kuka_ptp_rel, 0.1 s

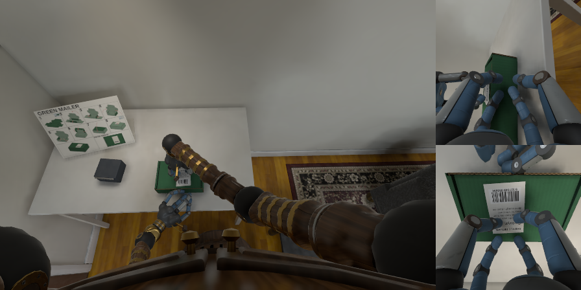R joints -36 22 -9 59 1 -78 1, 548 160 97, 6 -1 -100, 73 68 4, 44, tips 0 -31 179, 38 -10 179, 0 32 179, -33 0 179. L joints -9 -25 12 68 119 -44 -78, 398 148 45, 75 -57 -34, -66 -58 -48, 36, tips 0 27 179, 29 -1 179, 0 -29 178, -13 0 179. Torso joints 714. Base. Camera 99 -1 1140, 48 -3 -88, -6 -100 0

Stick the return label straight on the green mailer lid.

R: PTP_REL {A1 -0.25, A2 -1.08, A3 -0.17, A4 1.51, A5 -0.11, A6 -0.45, A7 0.49}
R: GRIP(60.5)
R: SET_thumb({thumb_x 0.0, thumb_y -0.3, thumb_z -1.0})
R: SET_index({index_x -6.7, index_y 7.8, index_z -0.7})
L: GRIP(37.1)
